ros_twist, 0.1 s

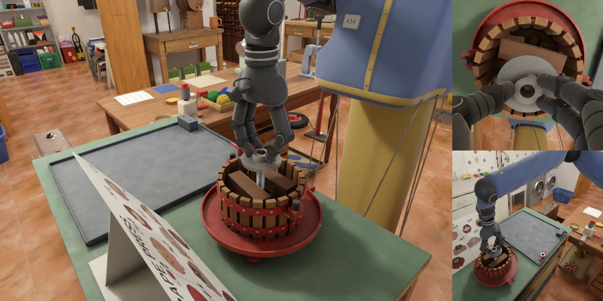R 737 156 212, -1 1 -100, 9 -100 -1, 26, tips 0 -27 176, 15 20 177, -15 22 178. Base. Camera 1109 562 520, -50 -71 -49, -81 59 -4

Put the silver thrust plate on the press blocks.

twist: {linear: {x: -0.001, y: -0.001, z: -0.051}, angular: {x: 0.00, y: 0.00, z: 0.00}}
gripper: {position: 0.011}
thumb: {thumb_x: 0.000, thumb_y: 0.000, thumb_z: 0.000}
index: {index_x: 0.000, index_y: 0.000, index_z: 0.000}
middle: {middle_x: 0.000, middle_y: 0.000, middle_z: 0.000}
cmd_vel: {linear: {x: 0.000, y: 0.000}, angular: {z: 0.00}}
